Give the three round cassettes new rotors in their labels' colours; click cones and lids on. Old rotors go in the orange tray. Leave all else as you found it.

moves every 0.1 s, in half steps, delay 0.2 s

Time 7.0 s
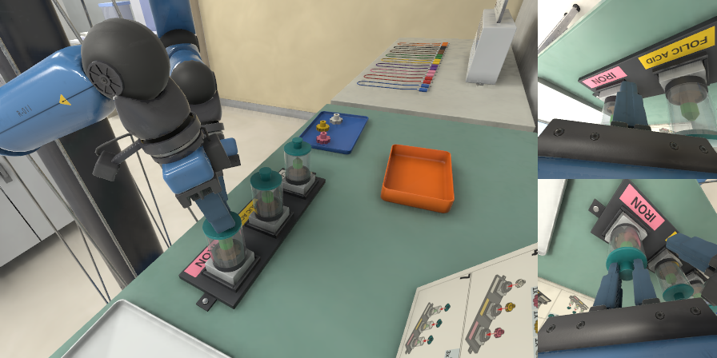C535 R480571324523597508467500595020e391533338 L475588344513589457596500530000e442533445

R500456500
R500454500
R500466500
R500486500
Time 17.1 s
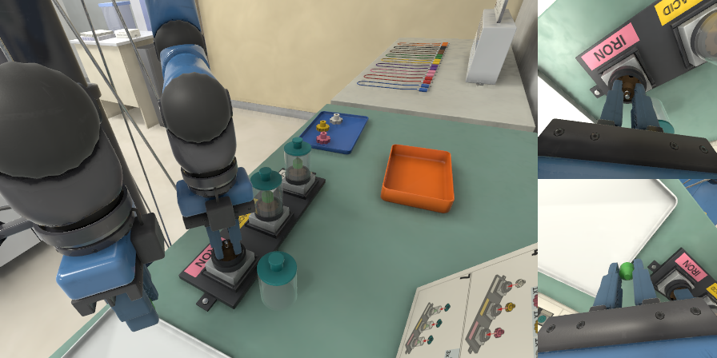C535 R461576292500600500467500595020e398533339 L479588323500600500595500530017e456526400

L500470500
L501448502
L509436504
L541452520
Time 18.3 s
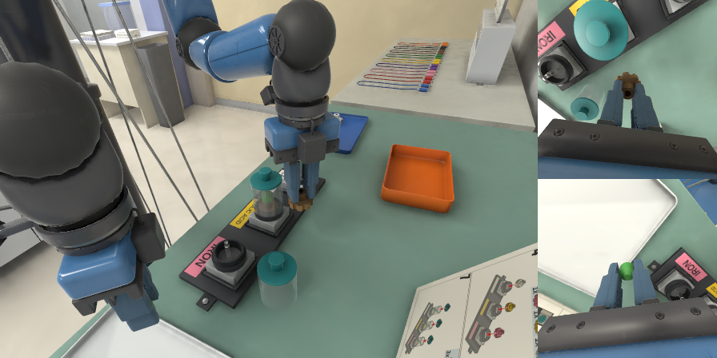C535 R461576292500600500467500595020e398533339 L514574341499600500595501530017e468526404

L592502550
L586506555
L582508562
L576512567
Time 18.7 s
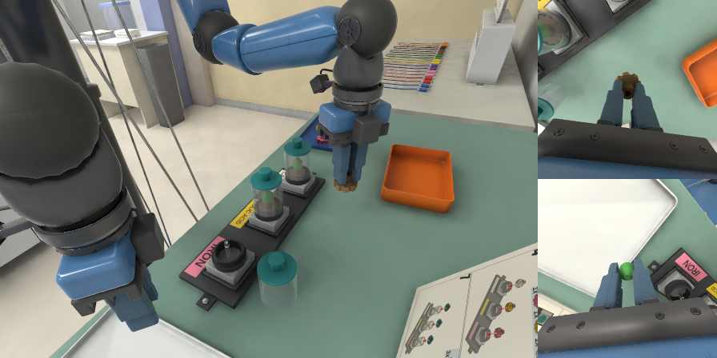C535 R461576292500600500467500595020e398533339 L535575352499600500595501530017e476523406

L572514572
L572516572
L572516573
L572516573
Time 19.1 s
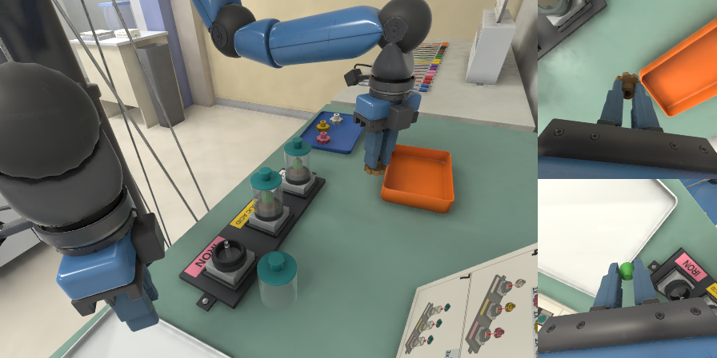C535 R461576292500600500467500595020e398533339 L551578368499600500595501530017e484521410

L572516572
L572516572
L569516571
L560512562
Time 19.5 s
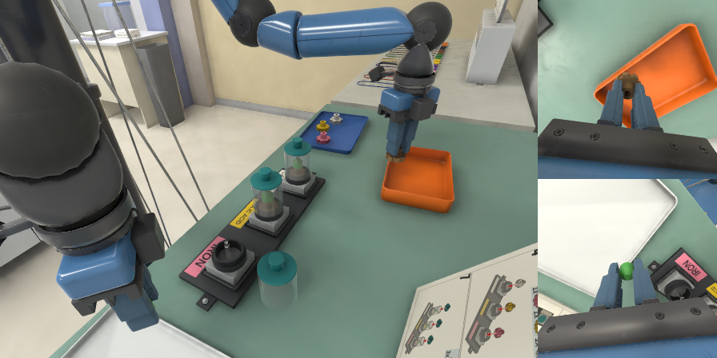C535 R461576292500600500467500595020e398533339 L568582384499600500595501530017e495516414

L546508547
L524504526
hold
hold
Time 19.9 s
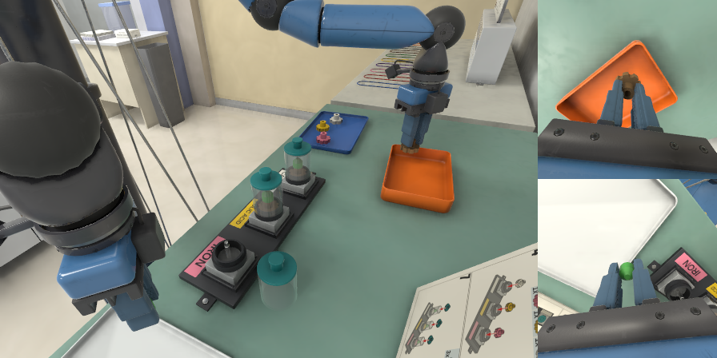C535 R461576292500600500467500595020e398533339 L578584395499600500595501530017e503511417

hold
hold
hold
L503520501
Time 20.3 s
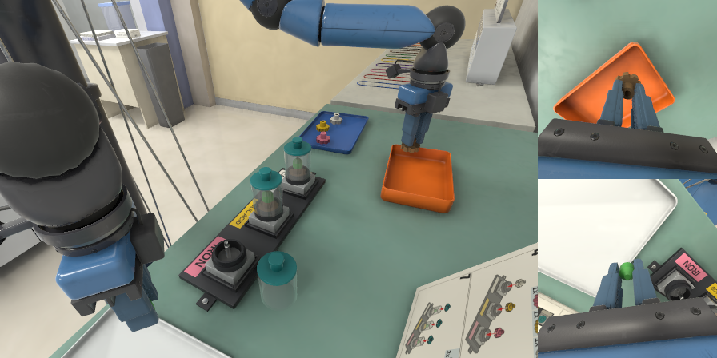C535 R461576292500600500467500595020e398533339 L578584395500600500595500530017e503511417

L504538500
L504542500
L504540500
L503532501
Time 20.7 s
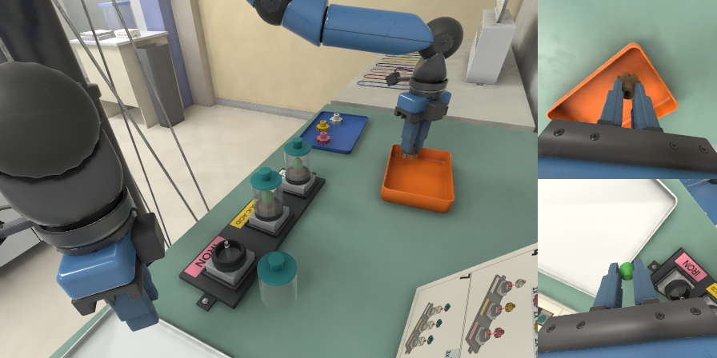C535 R461576292500600500467500595020e398533339 L579592395499600500595500530017e506508416

L500518500499500498511
L498508501
hold
hold
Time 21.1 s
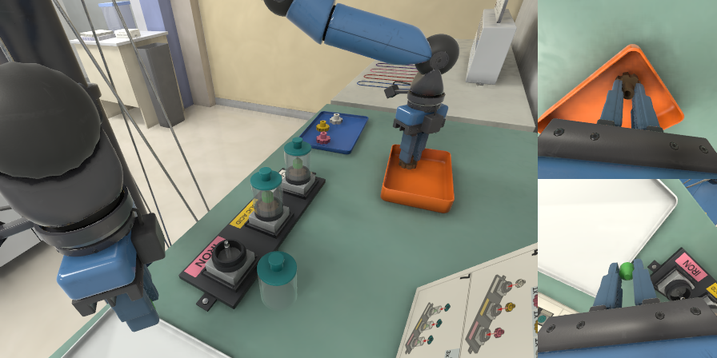C535 R461576292500600500467500595020e398533339 L579596395500600500595500530022e509505415

L500494500
L500474500
L496456502500500500510
L474458520
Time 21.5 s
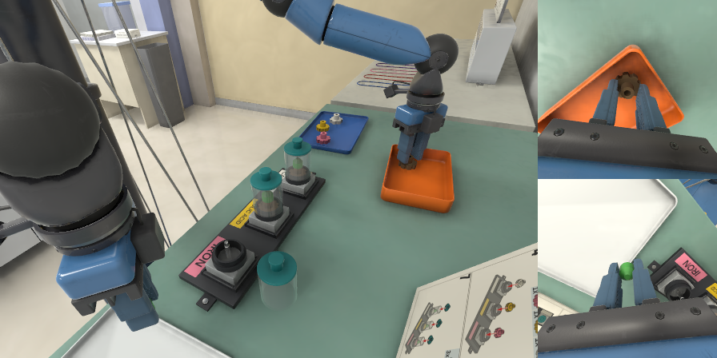C535 R461576292500600500467500595020e398533339 L579593395500600500595500530028e507507416

L451468540
L434484555
L426496562
L424504563
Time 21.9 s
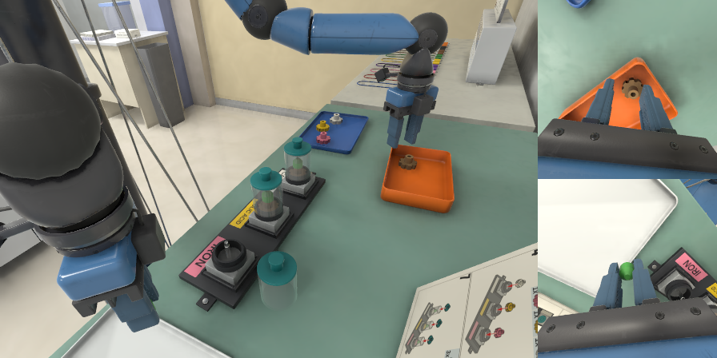C535 R461576292500600500467500595020e398533339 L570586402501600500595499530038e493519422

L424506563
L424504563
L423504561
L423504561
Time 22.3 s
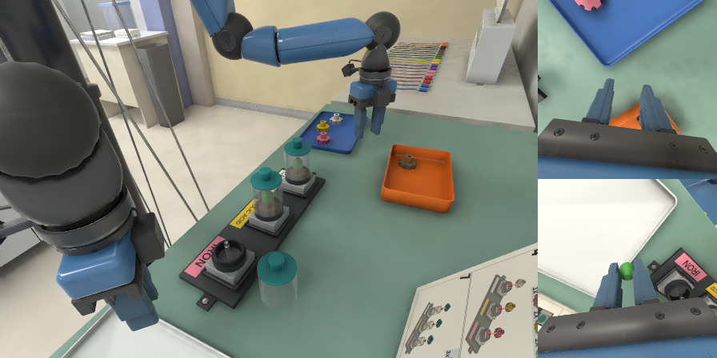C535 R461576292500600500467500595020e398533339 L553587416501600500595500530038e474529429

L424504563
L436504555
L449502541
L470502524
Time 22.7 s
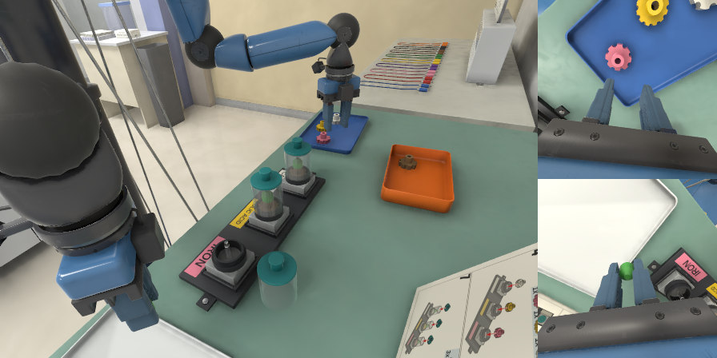C535 R461576292500600500467500595020e398533339 L536588430501600500595500530038e457533434

hold
hold
hold
L500516500
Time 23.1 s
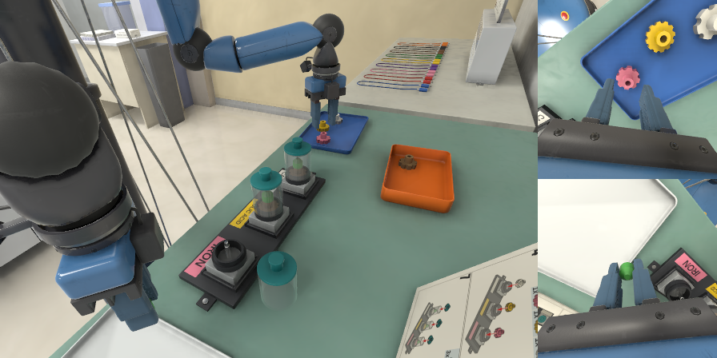C535 R461576292500600500467500595020e398533339 L534588432500600500595500530038e454533434

L501530502
L501536502
L500532500
L500520500
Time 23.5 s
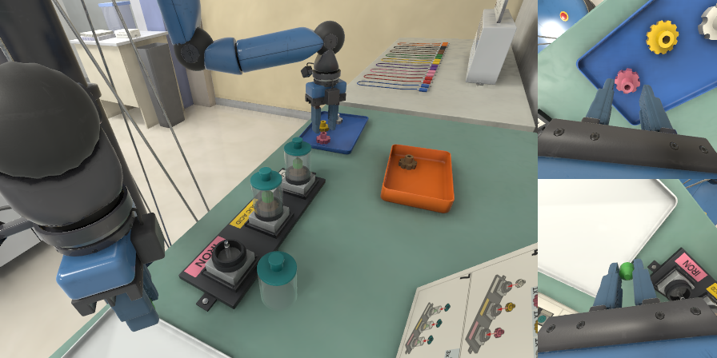C535 R461576292500600500467500595020e398533339 L534593432500600500595500530038e454533434

hold
hold
L500498500500500500462
hold
hold
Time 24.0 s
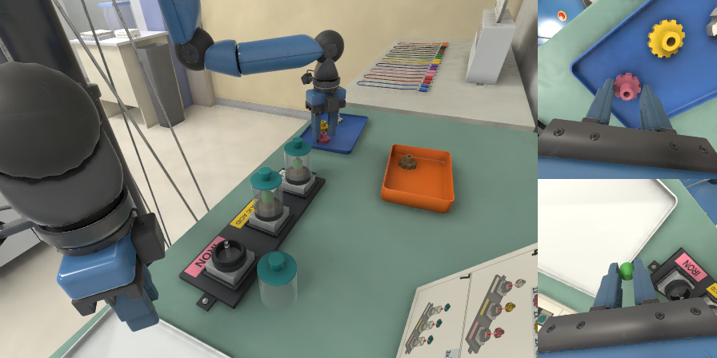C535 R461576292500600500467500595020e398533339 L534596432500600500595500530038e454533434

hold
hold
hold
L500498500
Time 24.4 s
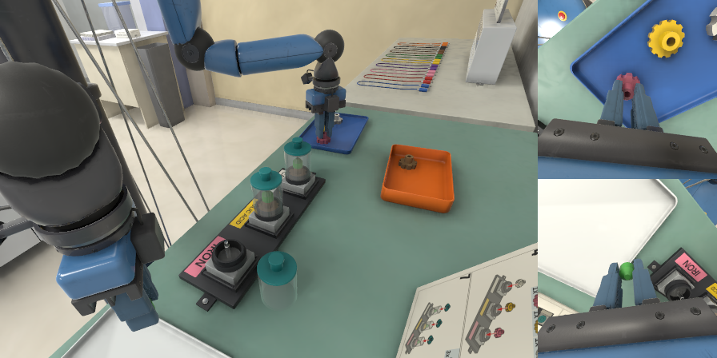C535 R461576292500600500467500595020e398533339 L534596432500600500595500530016e454533434

L500488500
L500474500
L498454496
L495436489
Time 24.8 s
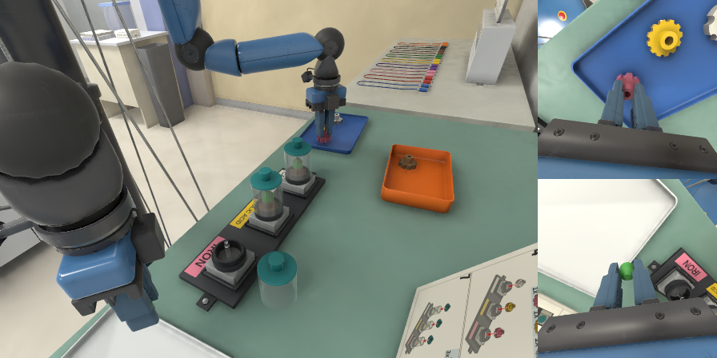C535 R461576292500600500467500595020e398533339 L534592432500600500595500530016e454533434

L482432464
L469438437
L462446423
L457450419
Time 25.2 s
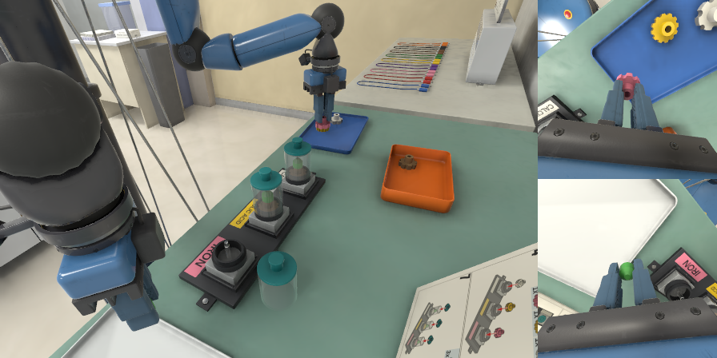C535 R461576292500600500467500595020e398533339 L530579425500600500595499530016e452533433

L459450418
L459452418496500497500
L458458416494500492500
L457464414493500490500
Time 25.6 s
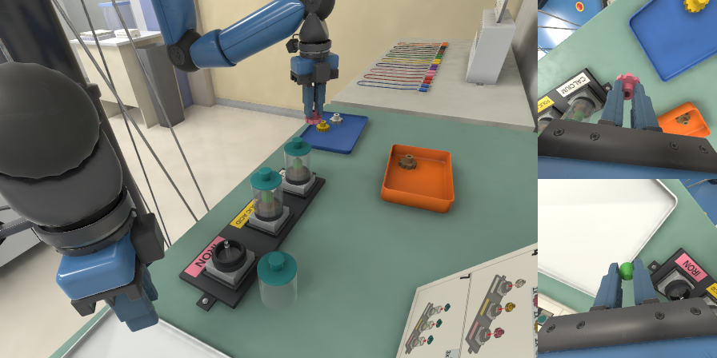C535 R461576292500600500467500595020e398533339 L521568407502600500595498530016e449533433

L450474413493500495500
L443486412495500498500
L441496413496500502500
L439500414495502503500
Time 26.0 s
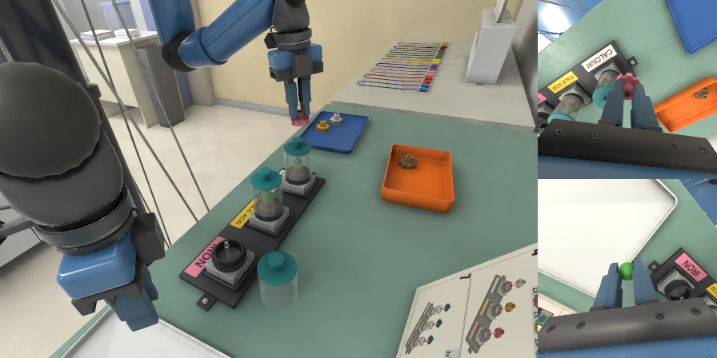C535 R461576292500600500467500595020e398533339 L510562388507600496595494530016e446534433

L439502414
L439502414497500504500
L438500412498500505500
L437500415498500505500
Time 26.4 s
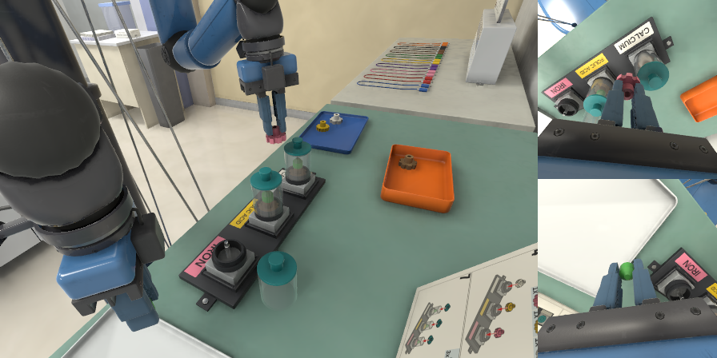C535 R461576292500600500467500595020e398533339 L495562366506600494596496529016e448533431

L439502414500500504500
L443506412500500504500
L453516411505500506500
L466530410513500507500
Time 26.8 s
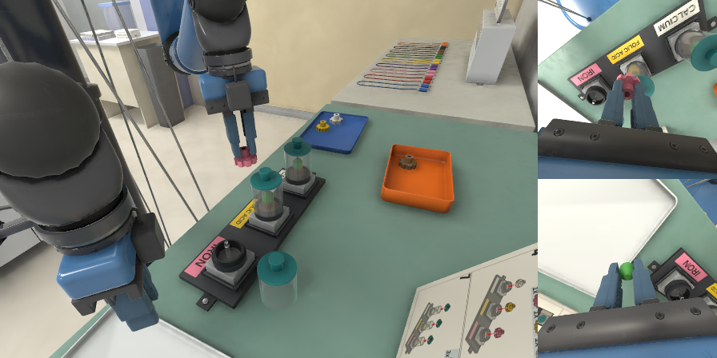C535 R461576292500600500467500595020e398533339 L483562350503600495596499529016e451532421

L482544411
L497550414
L501550430
L502542450
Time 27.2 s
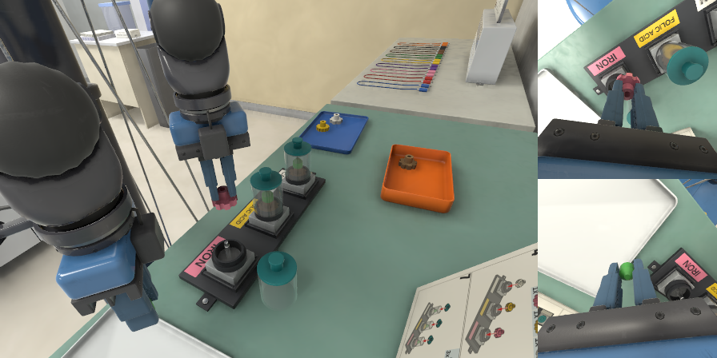C535 R461576292500600500467500595020e398533339 L479571330500600501596500529016e455528404

L500524473
hold
hold
L500500500
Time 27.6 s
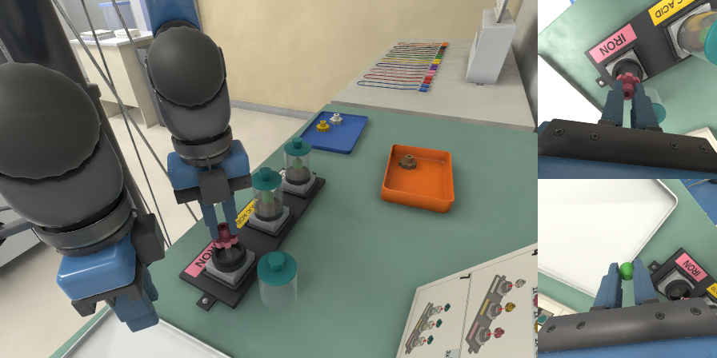C535 R461576292500600500467500595020e398533339 L479577323500600500596500529016e456526399

hold
L500506500
L501514502
L501522502
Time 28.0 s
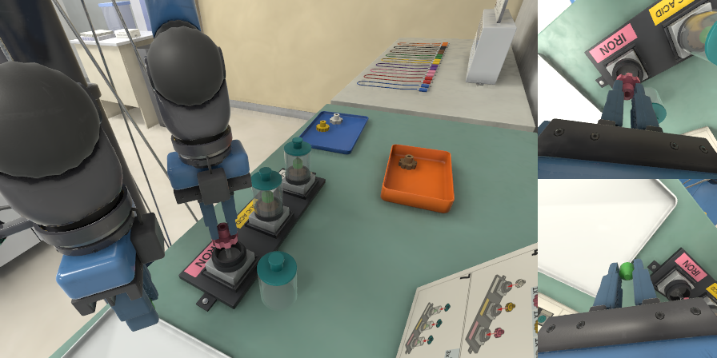C535 R461576292500600500467500595020e398533339 L479578323500600500596500529016e456526400

L501526502
L500526500
L498528501
L499530503
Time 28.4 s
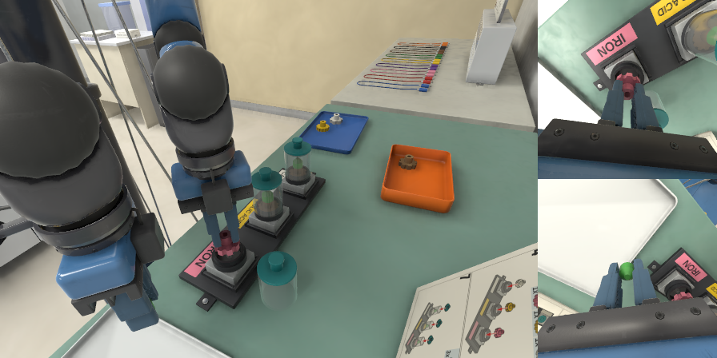C535 R460576293500600500467500595020e398533339 L479581323500600500596500530016e456526400

hold
hold
L500502500
hold
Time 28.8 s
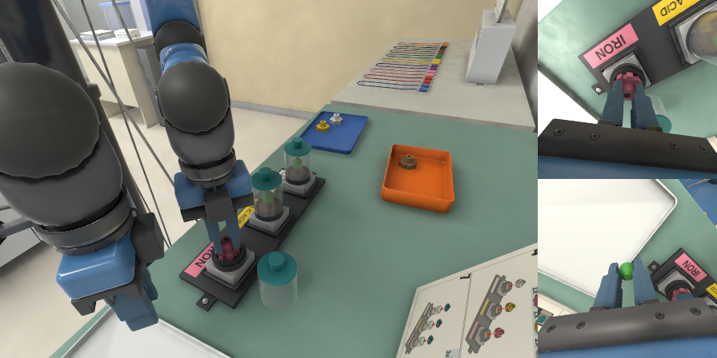C535 R461576292500600500467500595020e398533339 L479585324500600500596500529016e456526400

hold
L500512500
L500520500501500502514
L500518500
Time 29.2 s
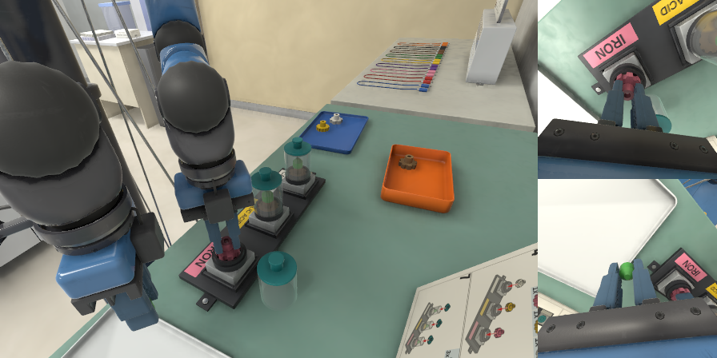C535 R461576292500600500467500595020e398533339 L479585324500600500596500529016e456526400

L500510500
hold
hold
hold
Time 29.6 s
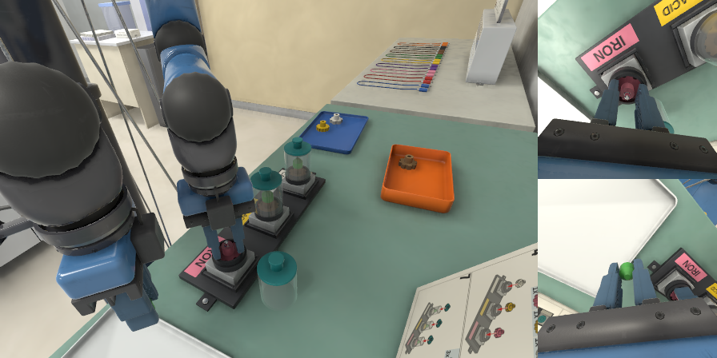C535 R461576292500600500467500595020e398533339 L479588324500600500596500529030e456526400

L498494501
L499470503
R502500504 L500448509499500498470
R514500524 L494456541491500496500
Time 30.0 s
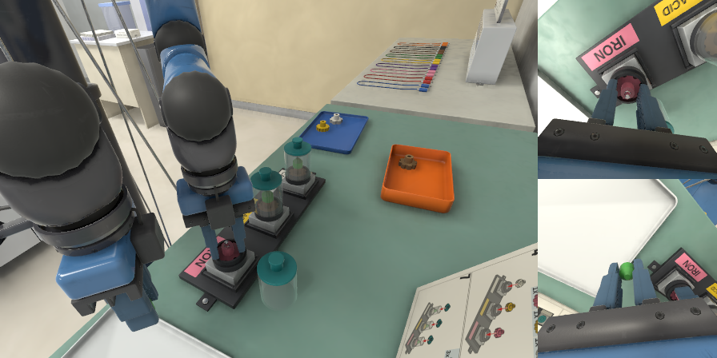C535 R461576292500600500467500595020e398533339 L479585324500600500596500529030e456526400

R528498547 L487476578481500494500
R539496570 L487492600477500494500
R549494585 L494502604474500493500
R553496588 L510514600474500493500
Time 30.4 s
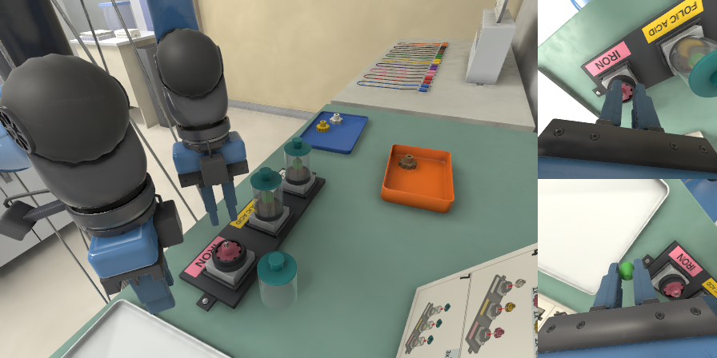C535 R466576301500600500467500595020e397533338 L477578338504599488596500529004e450532420

R551498584 L529524593476500492500
R544498570 L544530583476500492500
R534498555 L551534575476500492500
R520498530 L547530563479498493500
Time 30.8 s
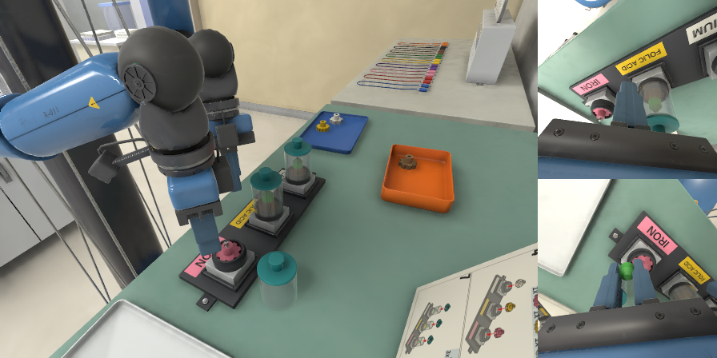C535 R477576320500600499467500595020e401534335 L483583359509594468596501529000e438532447

L538524550483498493500
L521514528
L505504511
hold
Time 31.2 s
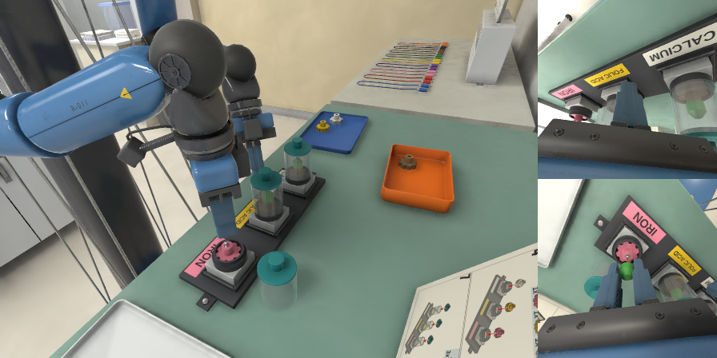C535 R480575324500600500468500595020e402534335 L491588370513589457596500530000e428530452

L500500500500500500500
hold
L500500500
hold
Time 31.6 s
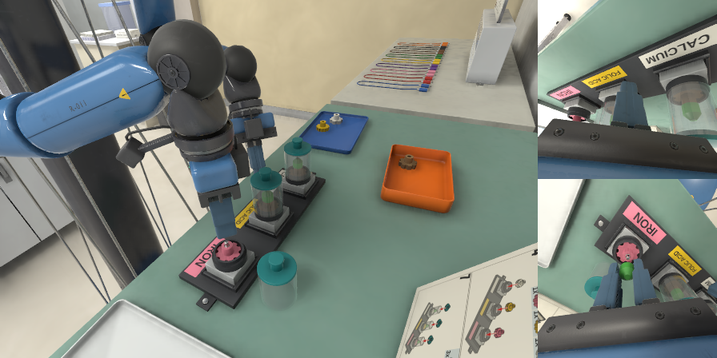C535 R480575324500600500467500595020e402534335 L491588370513589457596500530000e428530452

hold
R498500501
hold
hold
R498512501
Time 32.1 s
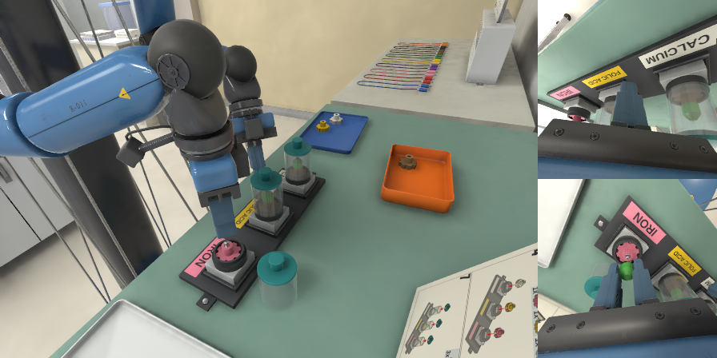C535 R480575324500600500467500595020e402534335 L491588370513589457596500530000e428530452

R498526501
R498530501
R497528499
R497522499
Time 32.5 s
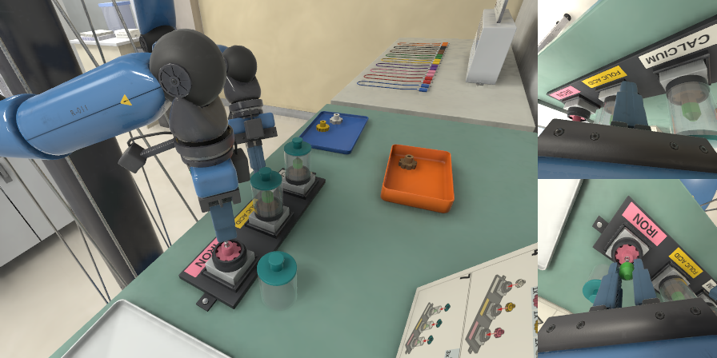C535 R479579324500600500467500595020e401534335 L491588370513589457596500530000e428530452

R500516500
R500512500
R500510500
R500506500
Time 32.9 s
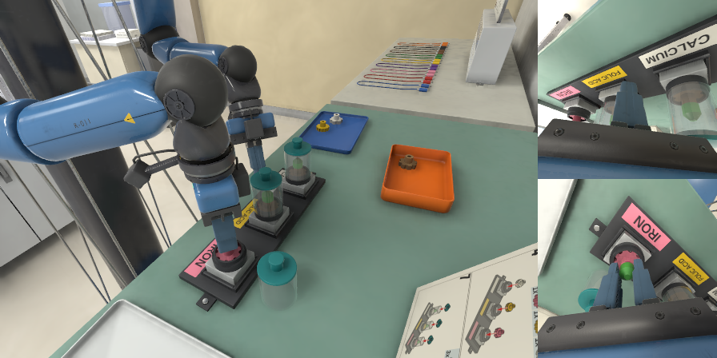C535 R479584324500600500467500595020e400534335 L491588370513589457596500530000e428530452

hold
hold
R500510500
R500514500
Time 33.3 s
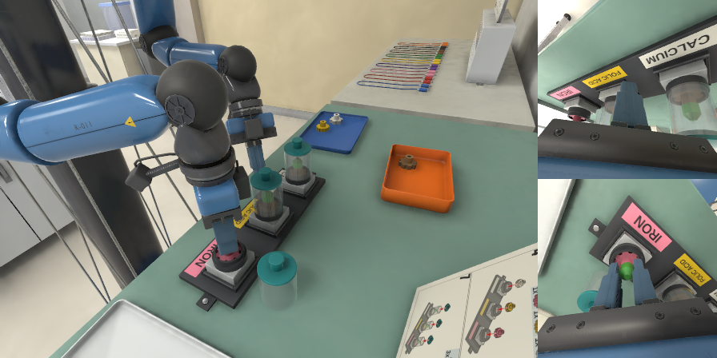C535 R479584324500600500467500595020e400533335 L491588370513589457596500530000e428530452

R500518500
R500520500
R500512500
R500502500
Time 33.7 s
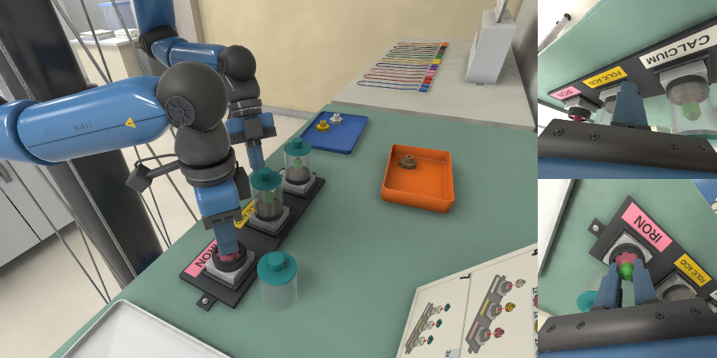C535 R479585324501600500467500595020e400533335 L491588370513589457596500530000e428530452

R500496500
R500494500
hold
hold
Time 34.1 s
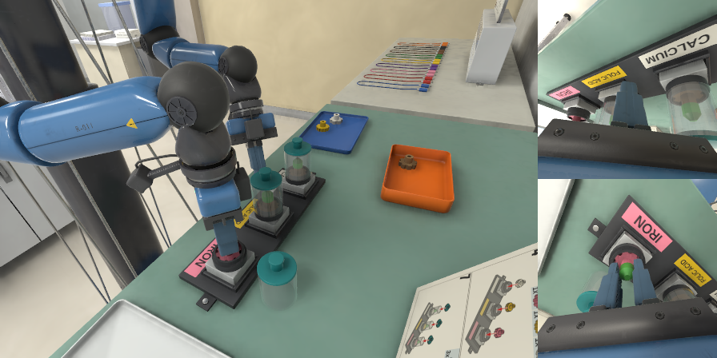C535 R479585324500600500467499595020e400534335 L491588370513589457596500530000e428530452

R498496501
hold
hold
R502504499
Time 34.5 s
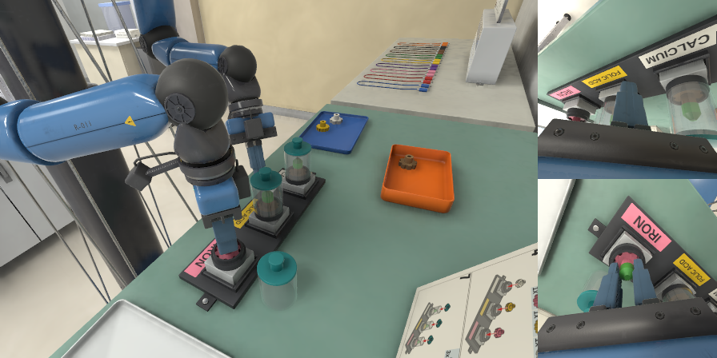C535 R479584324500600500467500595020e400534335 L491588370513589457596500530000e428530452

R500508500500500500518
hold
hold
hold
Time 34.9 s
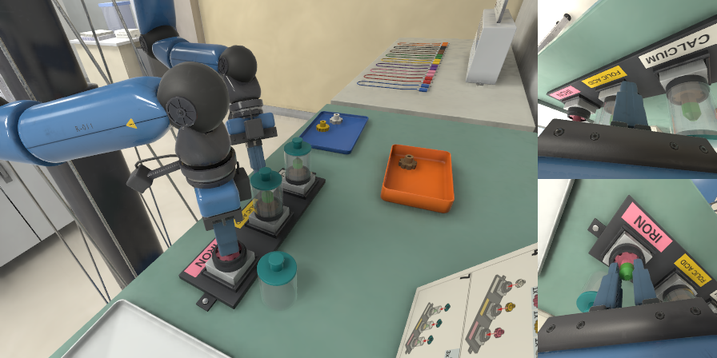C535 R479585324500600500467500595020e400533335 L491588370513589457596500530000e428530452

hold
hold
hold
hold
R500496500
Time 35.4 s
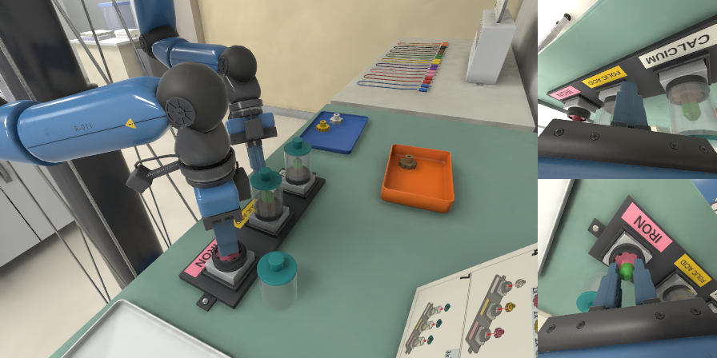C535 R479585324500600500467500595036e400534335 L491588370513589457596500530000e428530452

R500480500
R505464497
R527460487503500492500
R549468473505500484500
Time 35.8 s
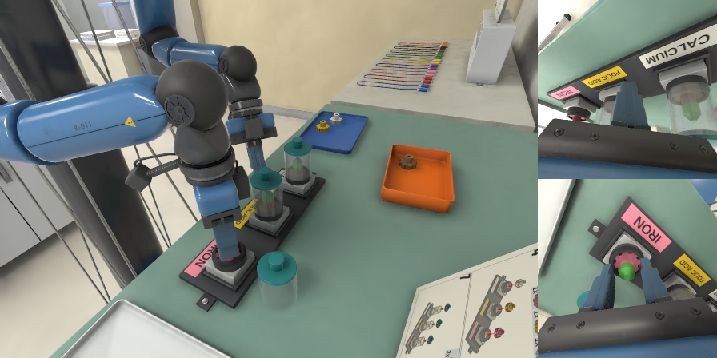C535 R479581324500600500467500595038e401534335 L491588370513589457596500530000e428530452

R563484462507500479500
R572496460508500476500
R561500465507500479500
R545500473505500484500
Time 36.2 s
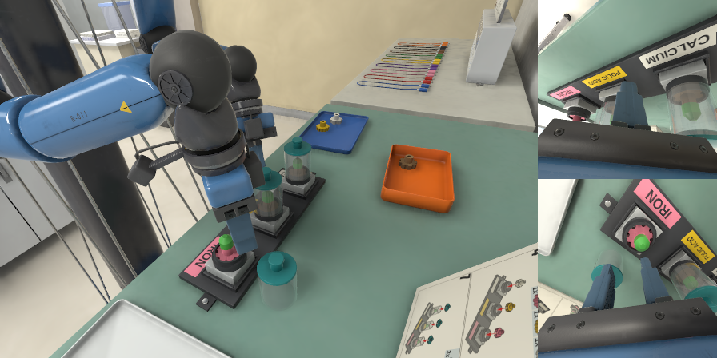C535 R493577316515599506467500595038e408533334 L491588370513589457596500530000e428530452

R524498486
hold
R498500501499500498500
R498500501
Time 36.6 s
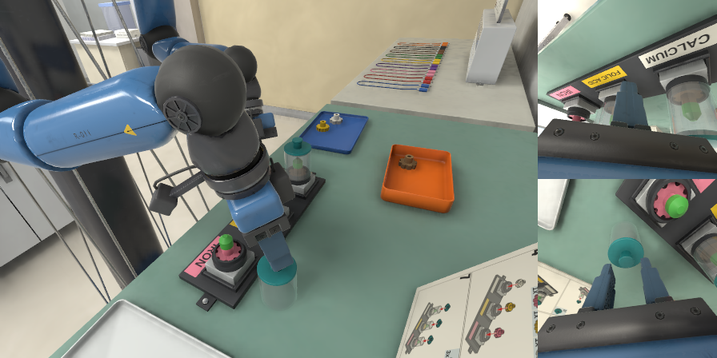C535 R499577312522597508467499594038e411533332 L491588370513589457596500530000e428530452

R500502500
R500514500
R501526502
R501532502
